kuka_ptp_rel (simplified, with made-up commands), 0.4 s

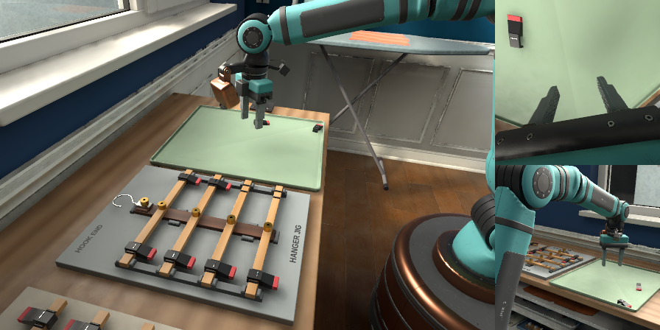R joints 4 16 91 0 74 -44, 805 -58 81, 0 0 -100, -63 78 1, 62. Base. Camera 738 764 467, 7 -83 -55, -99 -12 4

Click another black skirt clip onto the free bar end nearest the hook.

PTP_REL {A1 2.23, A2 -0.21, A3 0.36, A4 -0.01, A5 -0.25, A6 -18.40}
